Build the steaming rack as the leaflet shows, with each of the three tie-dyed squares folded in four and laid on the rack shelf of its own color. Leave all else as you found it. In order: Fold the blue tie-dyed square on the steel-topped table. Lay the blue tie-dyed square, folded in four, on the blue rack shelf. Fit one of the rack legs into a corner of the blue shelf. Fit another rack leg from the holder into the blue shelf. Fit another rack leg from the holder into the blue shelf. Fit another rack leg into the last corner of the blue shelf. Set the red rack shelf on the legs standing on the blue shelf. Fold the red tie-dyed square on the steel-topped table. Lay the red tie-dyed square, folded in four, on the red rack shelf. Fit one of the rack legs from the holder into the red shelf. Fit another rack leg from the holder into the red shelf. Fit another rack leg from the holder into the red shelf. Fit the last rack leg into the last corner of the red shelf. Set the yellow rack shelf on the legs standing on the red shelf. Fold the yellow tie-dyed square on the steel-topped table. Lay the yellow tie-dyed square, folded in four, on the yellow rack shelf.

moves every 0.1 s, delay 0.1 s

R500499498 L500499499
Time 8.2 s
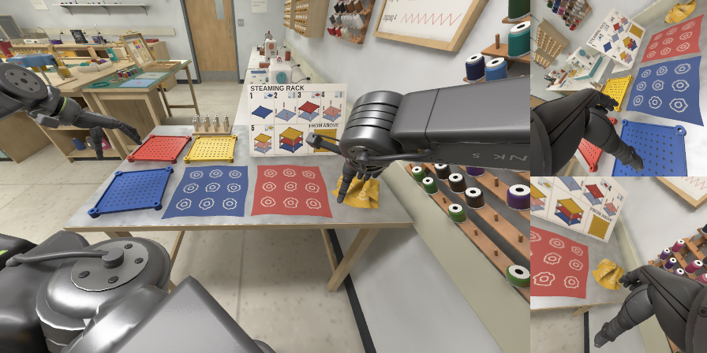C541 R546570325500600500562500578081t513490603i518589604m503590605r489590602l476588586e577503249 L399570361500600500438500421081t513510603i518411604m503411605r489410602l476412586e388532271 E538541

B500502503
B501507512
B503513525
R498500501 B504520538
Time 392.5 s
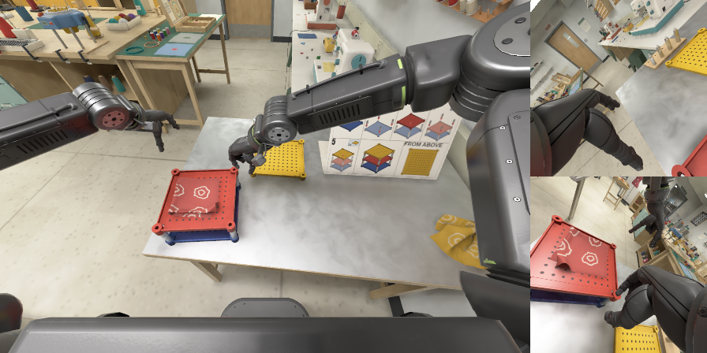C552 R485598335502600497411503546018t513518604i513561605m505537562r492534555l481534549e574521307 L426593363502600509483509402081t513510603i519414605m506410606r492466555l482467550e384545275 E500552

B530440485
B528443486
B526447487
B524453489
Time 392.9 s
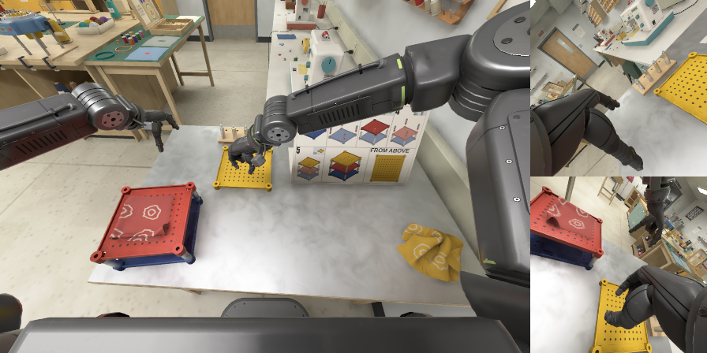C552 R485598335502600497411503546018t513518604i513561605m505537562r492534555l481534549e569521305 L426593362501600508483509402081t513510603i519414605m506410606r492466555l482467550e379545272 E500552

B521460490
B516468492
B512476494
R498499497 B507486497
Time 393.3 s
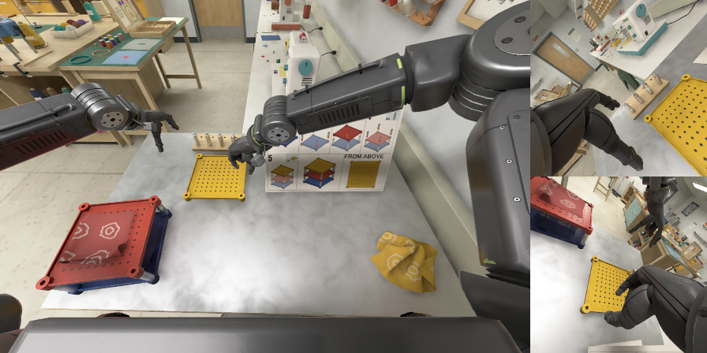C552 R484598335501600497411503546018t513518604i513561605m505537562r492534555l481534549e568521305 L425593362501600508483508402081t513510603i519414605m506410606r492466555l482467550e379545272 E500552

hold
hold
hold
hold
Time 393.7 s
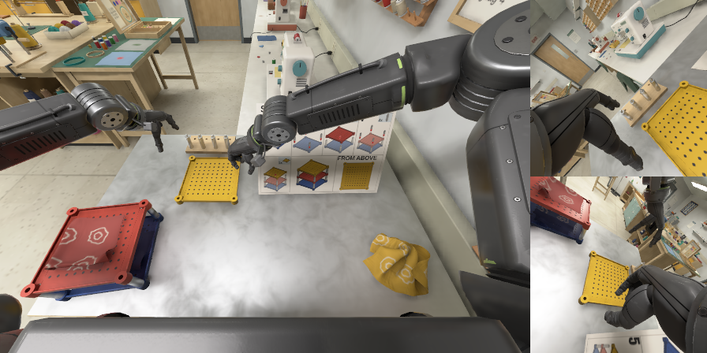C552 R485598335502600497411503546018t513518604i513561605m505537562r492534555l481534549e569521305 L426593362501600509483509402081t513510603i519414605m506410606r492466555l482467550e379545272 E500552

hold
hold
hold
hold
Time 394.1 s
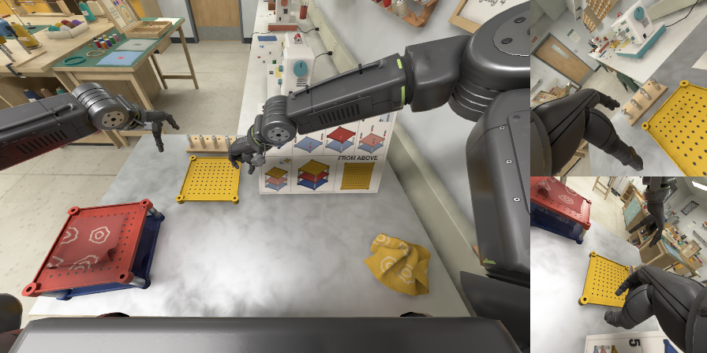C552 R485598335502600497411503546018t513518604i513561605m505537562r492534555l481534549e569521305 L426593363501600508483509402081t513510603i519414605m506410606r492466555l482467550e380545272 E500552

hold
hold
hold
E505501
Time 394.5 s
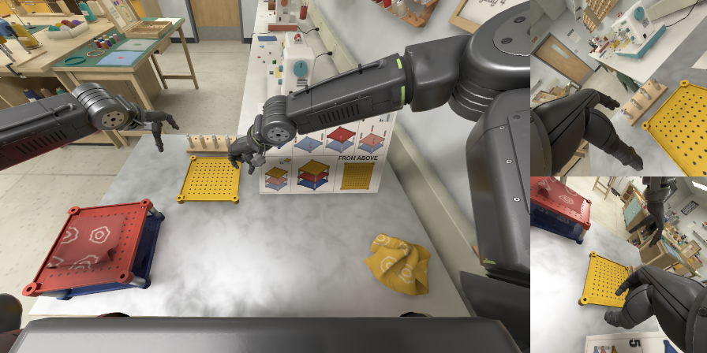C552 R485598335502600497411503546018t513518604i513561605m505537562r492534555l481534549e569521306 L426593363502600509483509402081t513510603i519414605m506410606r492466555l482467550e380545273 E500552

E524502
E555504
E586505
E603506
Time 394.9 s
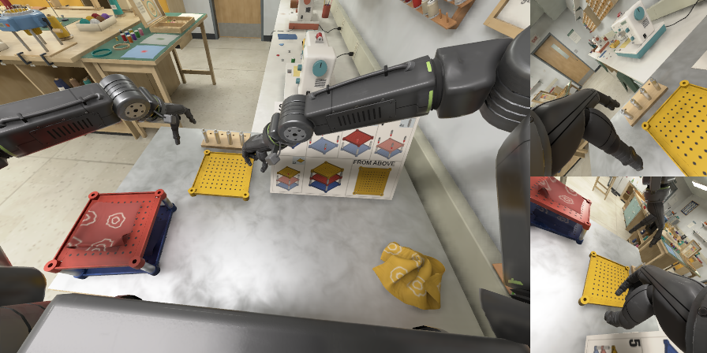C553 R498598336501600497418503558018t513518604i513561605m505537562r492534555l481534549e578521296 L443593371503600508470509405081t513510603i519414605m506410606r492466555l482467550e386545288 E507553

E599506
E574505
hold
hold
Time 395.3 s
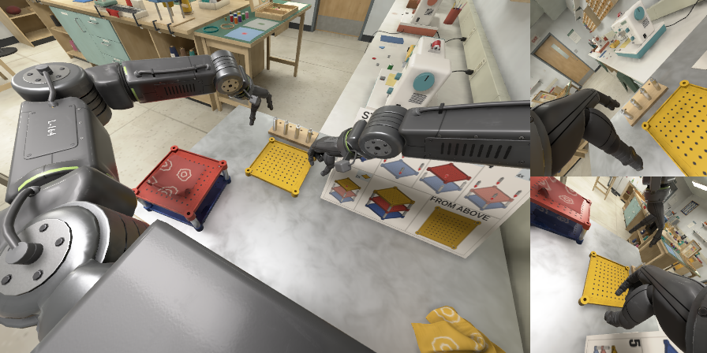C554 R538598329500600497446503584018t513518604i513561605m505537562r492534555l481534549e597520262 L501593383506600507436509423081t513510603i519414605m506410606r492466555l482467550e416545327 E530554

hold
hold
hold
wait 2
L502499503500499500500t500495501i501504500m500506500
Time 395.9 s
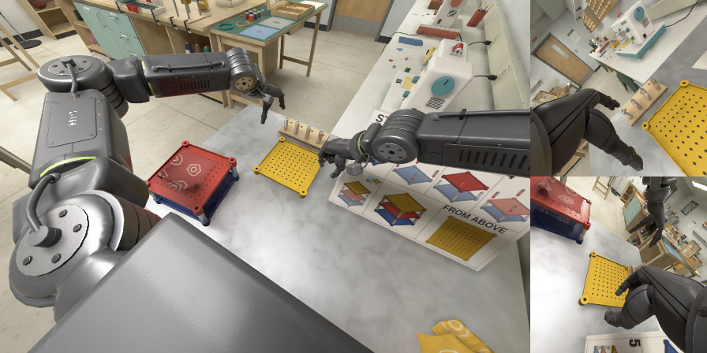C554 R542598328500600497450503586018t513518604i513561605m505537562r492534555l481534549e598520258 L506593383506600506434509426081t513510603i519414605m506410606r492466555l482467550e420545331 E532554

L505499507500498500500t500490501i501509500m500511500
L509500515500496500500t500487501i500509500m500511500
L512502521500495500500t500488500m500511499
L514504526501493500500t500489500i500506499m500511500
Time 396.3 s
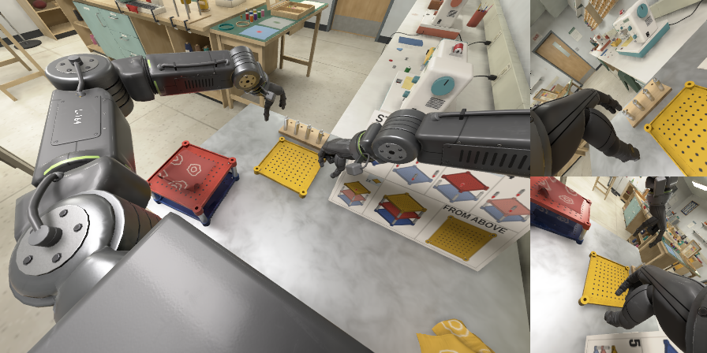C554 R542598328500600497450503586018t513518604i513561605m505537562r492534555l481534549e598520258 L508593386506600506436508424064t513499605i520425606m506421606r492466555l482467550e422545332 E532554

L515505527501493500500t500488500i500508499m500512500
L515507527501492500500t500489500i500509499m500512500
L514509526501492500500t500496500i500506500m500505500
L514510525501492500500t500497500i500505500m500505500
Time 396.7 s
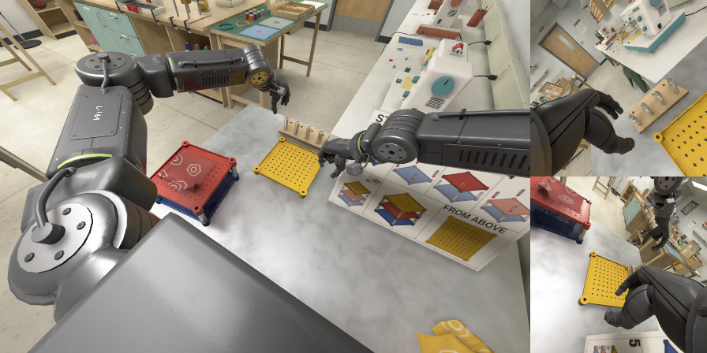C554 R542598328500600497450503586018t513518604i513561605m505537562r492534555l481534549e598520258 L513595396505600506442508419039t513486605i520433605m506435605r492466555l482467550e431545336 E532554

L513512523501492500500t500501500i500502500m500501500
L512513522501492500500t500496500i500502500m500503500r500500499e529503507
L511514520501492500500t500499500i500502500m500501500r500499500
L510515519501492500500t500497500m500502500r500499500
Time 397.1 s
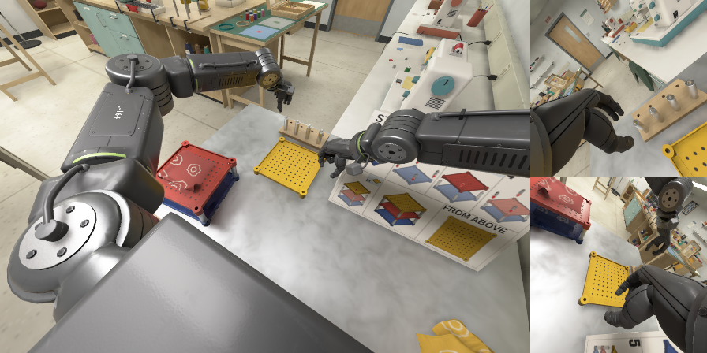C554 R542598328500600497450503586018t513518604i513561605m505537562r492534555l481534549e598520258 L518601405504600507451508413034t513484605i520437605m506438605r492466555l482467550e442547339 E532554

L510517518501493500500t500493499i500504500m500504499r500500499l500500499
L509520517501494500500t500499500i500501500m499500500r500501500l500500501
L509523515501495500500m500499500
L507526511r500500501l500500501
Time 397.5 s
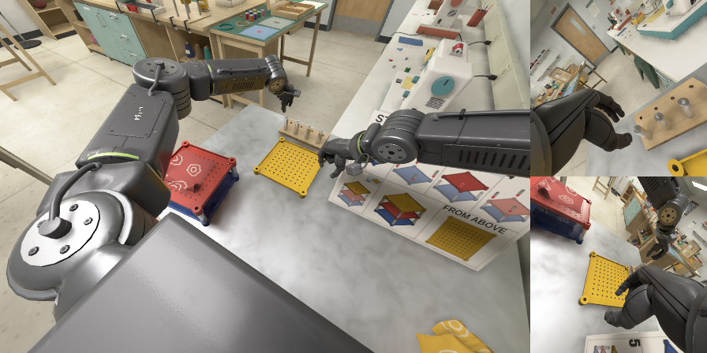C554 R542598328500600497450503586018t513518604i513561605m505537562r492534555l481534549e598520258 L520606411504600507457508410028t513481604i520439605m505440605r492466555l482467550e449550340 E532554

L504528507501497500500
L502529503
L501529500
L500528499
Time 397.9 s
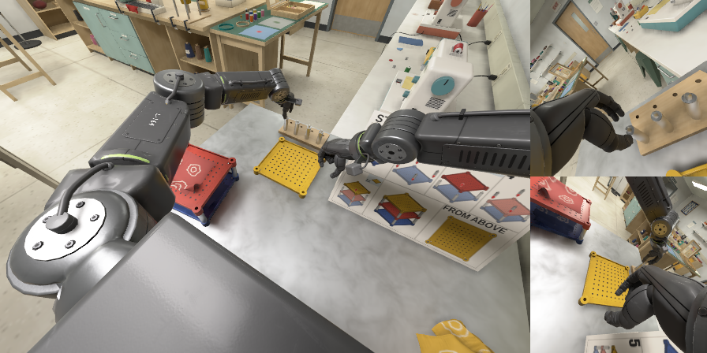C554 R542598328500600497450503586018t513518604i513561605m505537562r492534555l481534549e597520258 L522616414504600507460508409031t513483605i520439605m506439605r492466556l482467551e455555340 E532554

L500526498
L500520498
L500514498
L500507499
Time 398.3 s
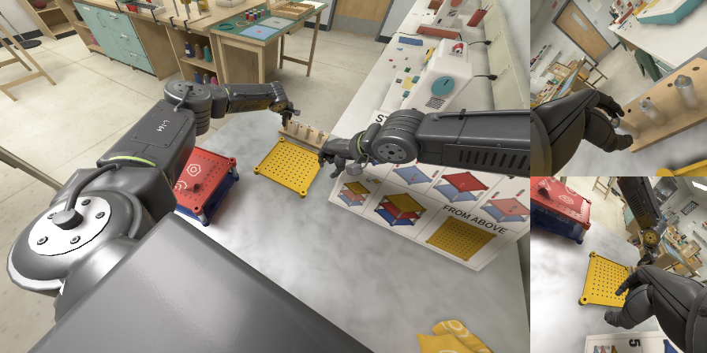C554 R542598328500600497450503586018t513518604i513561605m505537562r492534555l481534549e597520258 L522625414504600508460508409031t513483605i520439605m506439605r492466556l482467551e458560340 E532554

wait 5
L500498498
hold
hold
hold
Lt500496500i500503500m500503500
Lt500494500i500505500m500505500
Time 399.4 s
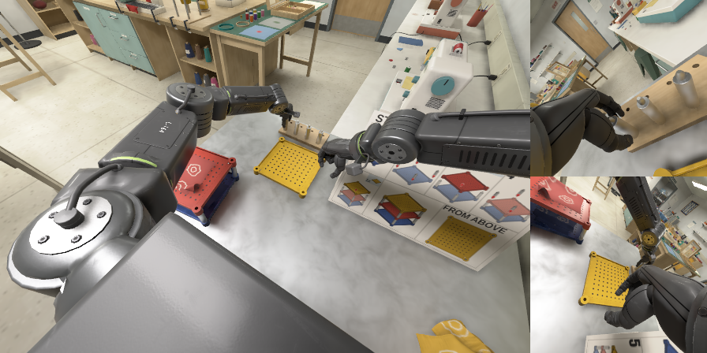C554 R542598328500600497450503586018t513518604i513561605m505537562r492534555l481534549e598520258 L522626414504600508460509409031t513483605i520439605m506439605r492466556l482467551e458561340 E532554

hold
Lt500495500i500505500m500505500
Lt500496500i500505500m500505500
Lt500496500i500505500m500505500
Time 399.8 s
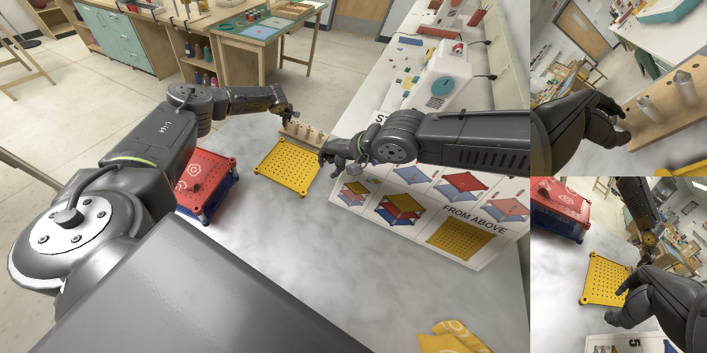C554 R542598328500600497450503586018t513518604i513561605m505537562r492534555l481534549e598520258 L522626414504600508460509409019t513476605i520445605m505445605r492466556l482467551e458561340 E532554

Lt500495500i500505500m500505500
Lt500499500i500505500m500505500
Lt500498500i500501500m500501500
Lt500493498i500502499m500502499r500500499l501500499
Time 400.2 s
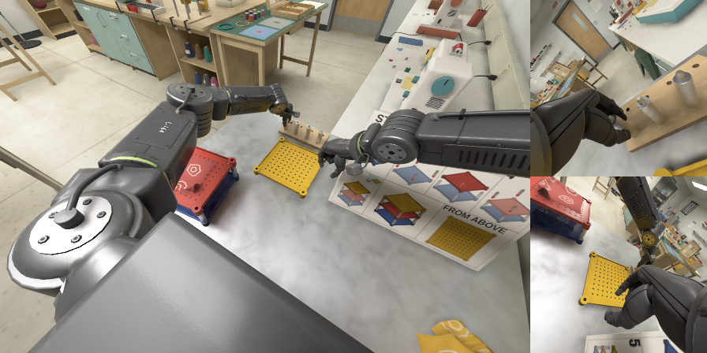C554 R542598328500600497450503586018t513518604i513561605m505537562r492534555l481534549e598520258 L522626414504600508460509409013t513475605i520449606m506450606r492466556l482467551e458561340 E532554

L500499498t501487496i499503498m500503498r500500497l501500498
Lt501488496
Li499505499m499505498l501500498
Li499506499m499506498r500500498l500500498
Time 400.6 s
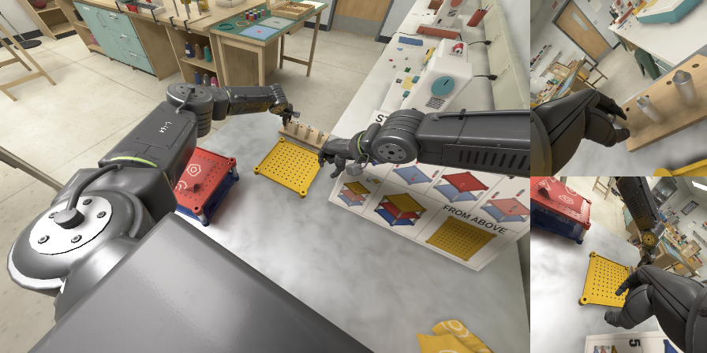C554 R542598328500600497450503586018t513518604i513561605m505537562r492534555l481534549e598520258 L522626414504600508460509409012t513472604i520448605m506449605r492466553l482467549e458561340 E532554

Lr500500498
Li499506498r500500498l500500498
hold
Lm500505498r500500498l500500498
hold
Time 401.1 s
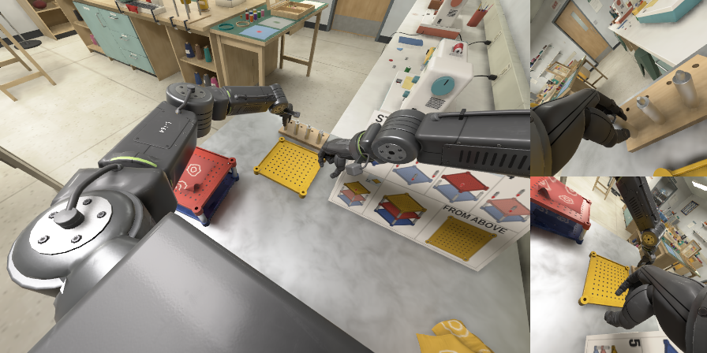C554 R542598328500600497450503586018t513518604i513561605m505537562r492534555l481534549e597520258 L522626414504600508460509409011t513473604i520449605m505450605r492466551l482467546e458561340 E532554

hold
Lr500499498l500499498
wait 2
L500492498
L500484498r500499499l500499499e499490501
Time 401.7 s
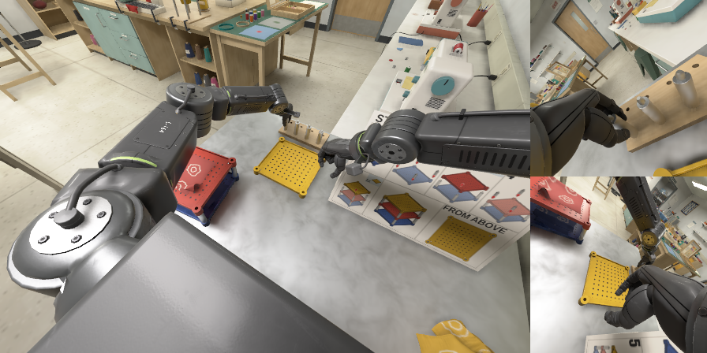C554 R542598328500600497450503586018t513518604i513561605m505537562r492534555l481534549e598520258 L522626414504600508460509409011t513473604i520449605m505450605r492466548l482466543e458561340 E532554

L499469498e496483503
L498458497e491478502
L495452496500501500500e486477501
L491454493
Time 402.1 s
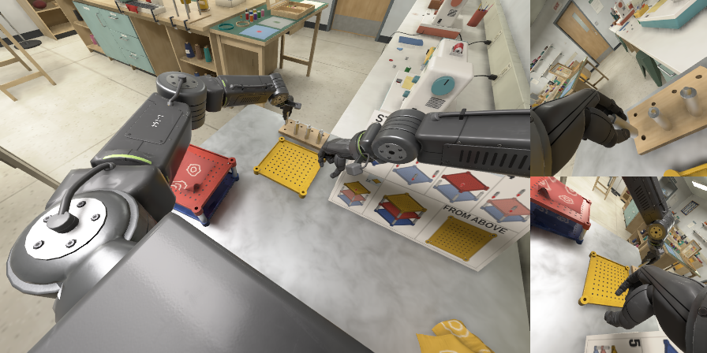C554 R542598328500600497450503586018t513518604i513561605m505537562r492534555l481534549e597520258 L522616413504600508460509409011t513473604i520449605m505450605r492465547l482465543e456556340 E532554

L485461490500503500500
L478468486500505500500
L469473481500506500500
L461476476500506500500
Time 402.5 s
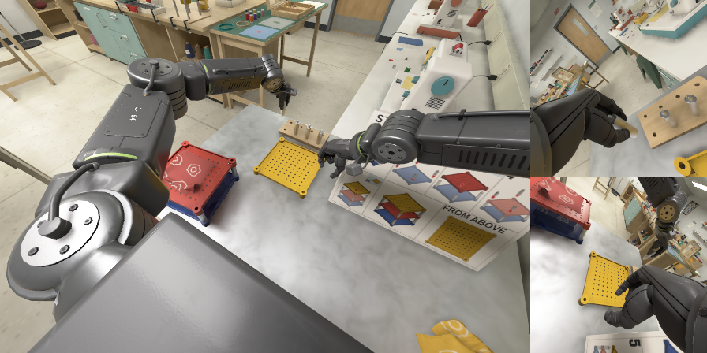C554 R542598328500600497450503586018t513518604i513561605m505537562r492534555l481534549e597520258 L516603410504600508456509410011t513473604i520449605m505450605r492465547l482465543e447549340 E532554

L453479471499506500500
L448482468499506500500
L445485465499507501500e442494473
L444486464499507501500
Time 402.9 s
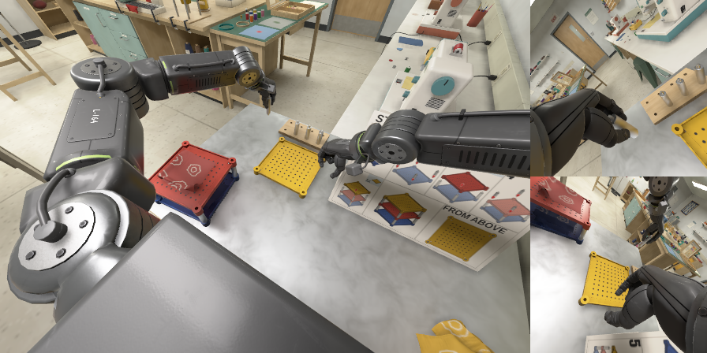C554 R542598328500600497450503586018t513518604i513561605m505537562r492534555l481534549e598520258 L500597401505600508450510414011t513473604i520449605m505450605r492465547l482465543e428547335 E532554

L445489463499507500500
L446491464499506500500
L449493465499507500500
L452494466499507501500
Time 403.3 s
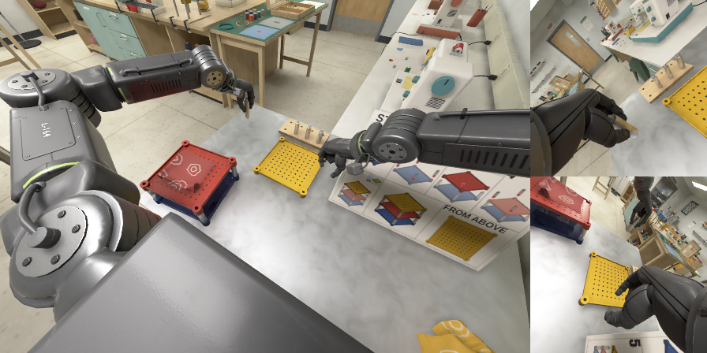C554 R542597328500600497450503586018t513518604i513561605m505537562r492534555l481534549e598520258 L482593390505600508444510418011t513473604i520449605m505450605r492465547l482465543e409547323 E532554

L454495466499508501500
L455496465499508500500
L455496464499508500500
L455497463499508500500
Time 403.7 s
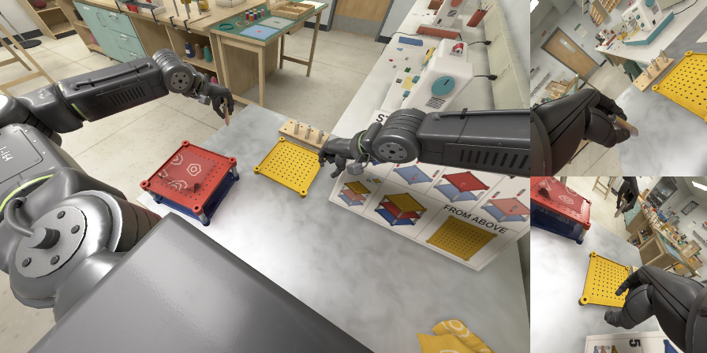C554 R542597328500600497450503586018t513518604i513561605m505537562r492534555l481534549e598520258 L466591378506600508437509423011t513473604i520449605m505450605r492465547l482465543e395550308 E532554

L456497463499508500500
L457497462499508500500e480513451
L457497462499508500500e483515450
L457498461499508501500e487514451
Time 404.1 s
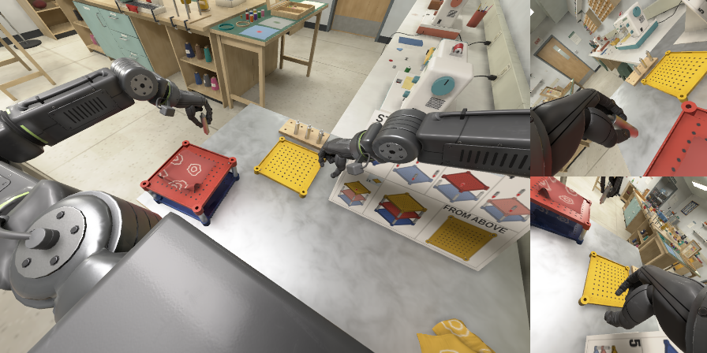C554 R542598328500600497450503586018t513518604i513561605m505537562r492534555l481534549e598521258 L451590366506600507430509429011t513473604i520449605m505450605r492465547l482465543e386554292 E532554

L458499461499508501500e490514451
L458498461500508500500e493513450
L459498461500508500500e496513451
L458499460499508500500e499513453
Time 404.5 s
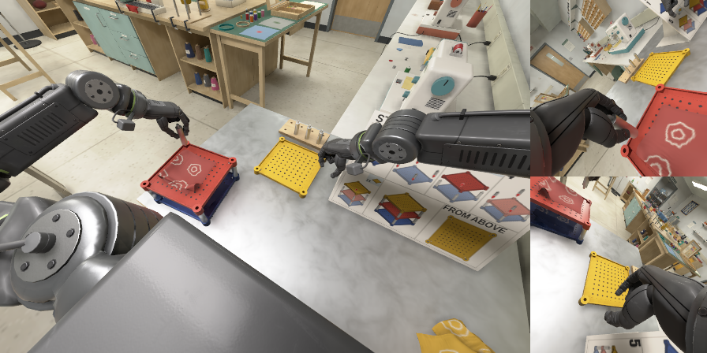C554 R542598328500600497450503586018t513518604i513561605m505537562r492534555l481534549e598521258 L437590353507600506424509436011t513473604i520449605m505450605r492465547l482465543e382559274 E532554

L457500457499507500500e502511452
L455503454499506500500e503498447
L455506452499505500500e505487446
L457510453499504501500e507481448
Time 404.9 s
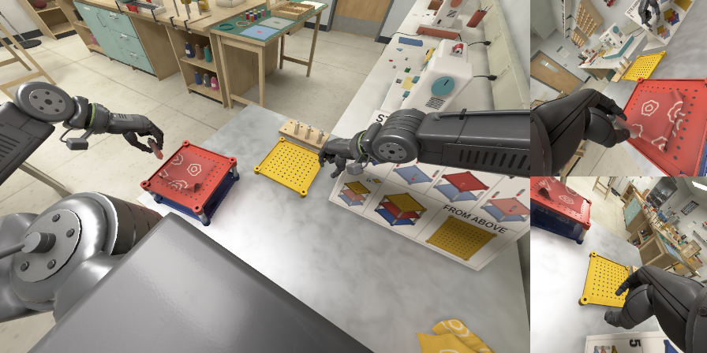C554 R542598328500600497450503586018t513518604i513561605m505537562r492534555l481534549e598521258 L422590339508600506419509442011t513473604i520449605m505450605r492465547l482465543e383562257 E532554

L467513463499503501500e507481461
L477516475500503501500e505487477
L488517487
L494517494
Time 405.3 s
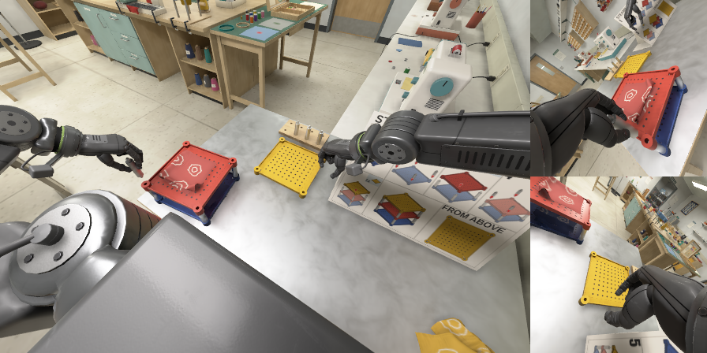C554 R542598328500600497450503586018t513518604i513561605m505537562r492534555l481534549e598521259 L412596328507600505417509446011t513473604i520449605m505450605r492465547l482465543e385557242 E532554

L498511497
L500505498
hold
hold
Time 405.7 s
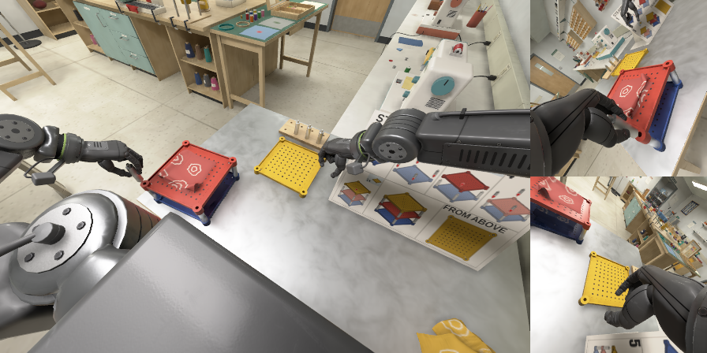C554 R542597328500600497450503586018t513518604i513561605m505537562r492534555l481534549e598521259 L411599327507600505416509446011t513473604i520449605m505450605r492465547l482465543e385557241 E532554

hold
hold
L500500499
hold
hold
L501499499
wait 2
Lt502490497m500505497r499499500
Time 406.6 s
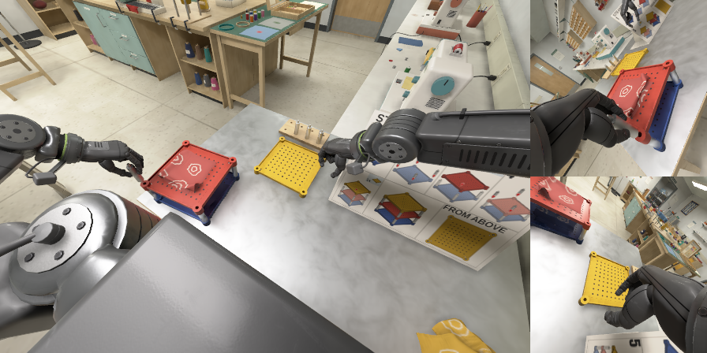C554 R542597328500600497450503586018t513518604i513561605m505537562r492534555l481534549e598521259 L411599327507600505416509446011t513473604i520449605m505450605r492465547l482465543e385557241 E532554

hold
L500501498
L501503498
L501505498
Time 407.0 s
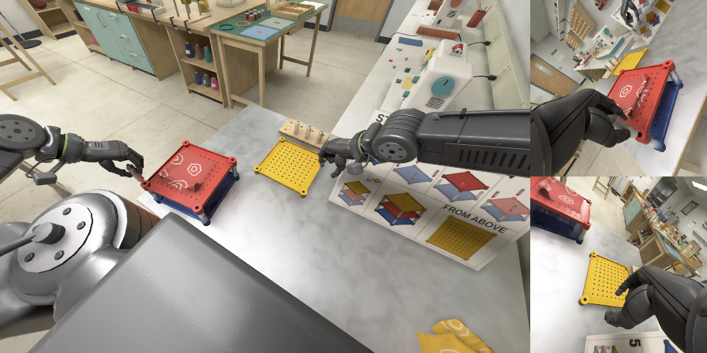C554 R542597328500600497450503586018t513518604i513561605m505537562r492534555l481534549e598521259 L411599327507600505416509446011t513473604i520450605m505450605r491464547l481465542e385557241 E532554

L501505498
L500506498
L500506499
L500506499
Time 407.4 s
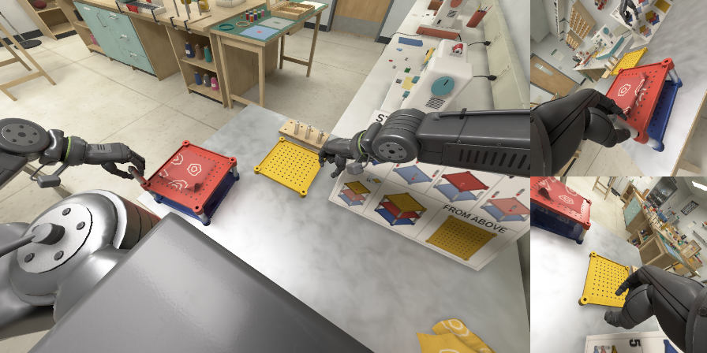C554 R542597328500600497450503586018t513518604i513561605m505537562r492534555l481534549e598521259 L411601327507600505416509446011t513473604i520450605m505450605r491464547l481465542e385558241 E532554

L501505499t500490498m500504499
L501505498
L500505498
hold
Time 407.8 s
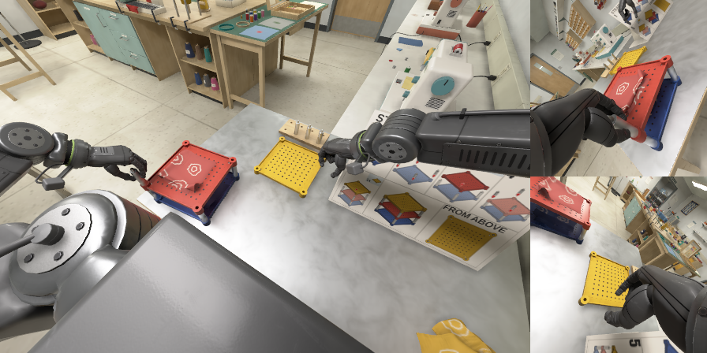C554 R542597328500600497450503586018t513518604i513561605m505537562r492534555l481534549e598521259 L411604327507600505416509446011t513474605i520450605m506450605r491464547l481465542e385559241 E532554

L500499499
hold
hold
hold
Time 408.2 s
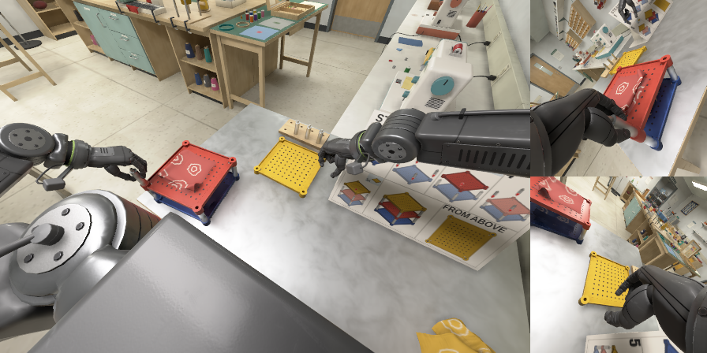C554 R542598328500600497450503586018t513518604i513561605m505537562r492534555l481534549e598521259 L411604327507600505416509446011t513474605i520450605m506450605r491464547l481465542e385558241 E532554

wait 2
Lt501491498i499504499
Lt500496499i500502499m500502499
Lt500501500i500499500m500499500
Lt500501500i500499500
Lt500502500i500498500m500498500
Lt500502500i500498500m500497500
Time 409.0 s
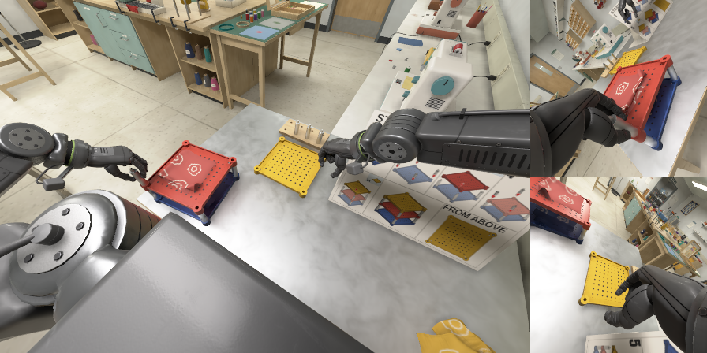C554 R542597328500600497450503586018t513518604i513561605m505537562r492534555l481534549e598521259 L411604327507600505416509446014t513475605i520448605m506449605r491464547l481465542e385558241 E532554

Lt500505500i500496500m500495500
Lt500508499i500491500m500491500r500500503l500501501
Lt500506499r500501503l501502504
Lr500502506l500501503
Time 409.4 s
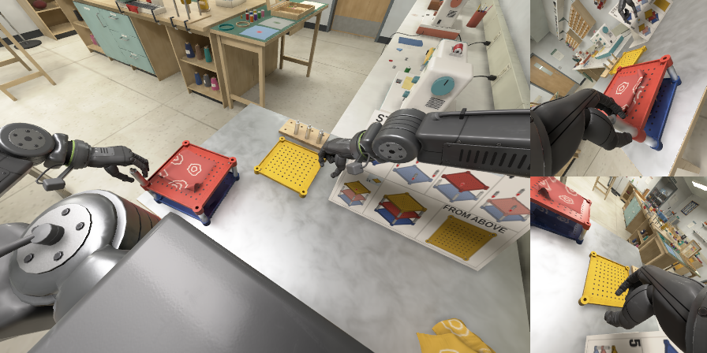C554 R542597328500600497450503586018t513518604i513561605m505537562r492534555l481534549e598521259 L411604327507600505416509446027t512481605i520442605m506442605r491464548l481466543e385558241 E532554

Lr500501503l501501505
Lr500500503
Lr500500502l501501503
hold
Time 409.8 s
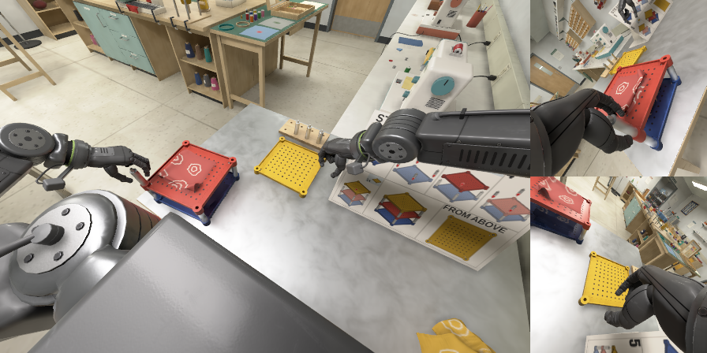C554 R542597328500600497450503586018t513518604i513561605m505537562r492534555l481534549e598521259 L411604327507600505416509446032t512483604i520439605m506439605r491465553l482467549e385558241 E532554

Lr500500501l500500501
Lr500500501l500500501
hold
L500494499
L500487499r500501501
L501481499
L501479498
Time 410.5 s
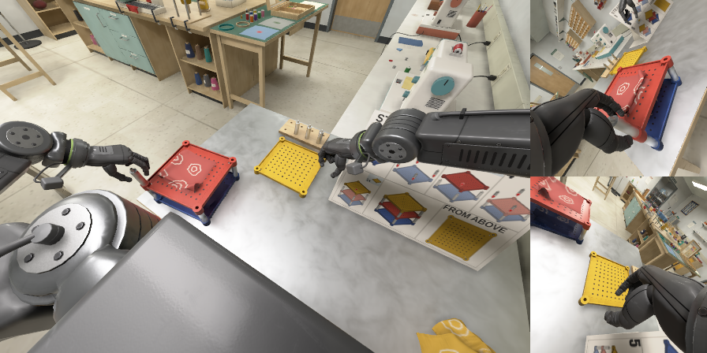C554 R542597328500600497450503586018t513518604i513561605m505537562r492534555l481534549e598521259 L411602327507600505416509446032t512483604i520439605m506439605r491466555l482468550e385558241 E532554

L501479498
L500479499
L500479499
L500479499
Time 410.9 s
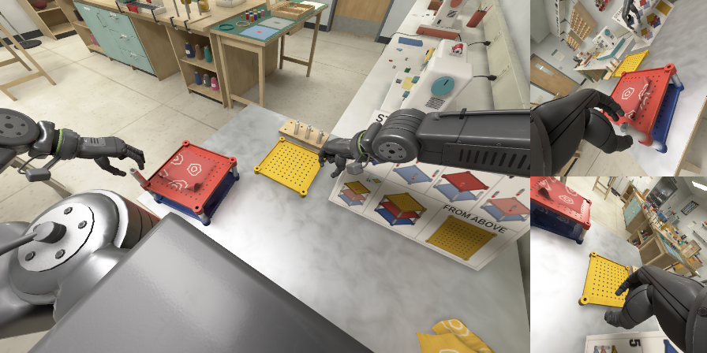C554 R542597328500600497450503586018t513518604i513561605m505537562r492534555l481534549e598521259 L411595327507600505416509446032t512483604i520439605m506439605r491467556l482468550e385555241 E532554

L500484499
hold
hold
hold
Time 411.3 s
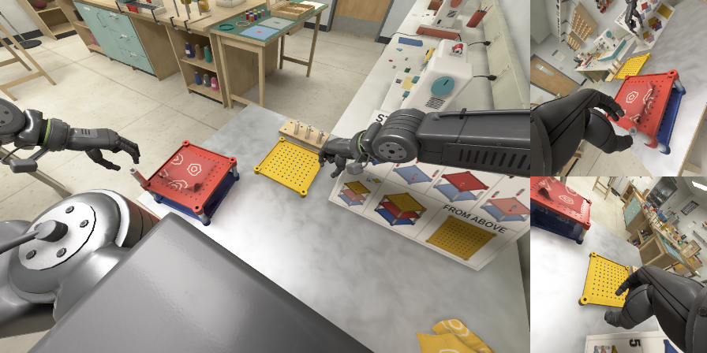C554 R542597328500600497450503586018t513518604i513561605m505537562r492534555l481534549e598521259 L411590327507600505416509446032t512483604i520439605m506439605r491467556l482468550e385554241 E532554

L506498502500499500500
L512497506500498500500
L523496513500497500500
L532495519500496500500
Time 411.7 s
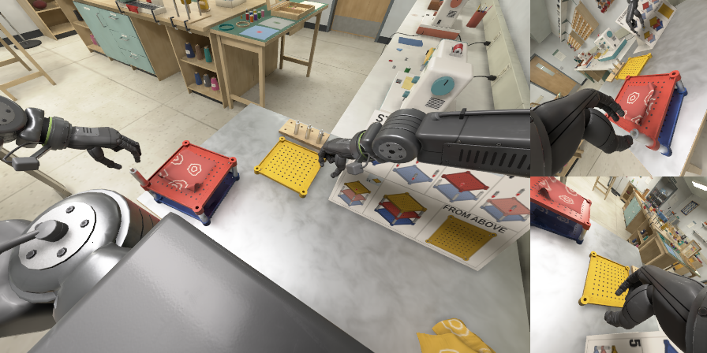C554 R542597328500600497450503586018t513518604i513561605m505537562r492534555l481534549e598521259 L413589328507600505417508445032t512483604i520439605m506439605r491467556l482468550e385553242 E532554

L539495524500495499500
L543495527500494499500
L546495528500494499500
L547496528501494499500e496489543
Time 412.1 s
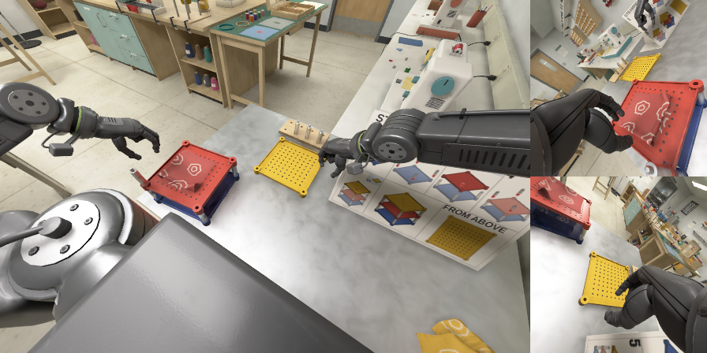C554 R542597328500600497450503586018t513518604i513561605m505537562r492534555l481534549e598521259 L424588336507600504420508440032t512483604i520438605m506439605r491467556l482468550e382550251 E532554

L547497528501494499500e498491546
L547498528501494499500e500493548
L547499528501494500500e503495552
L547500528501494500500
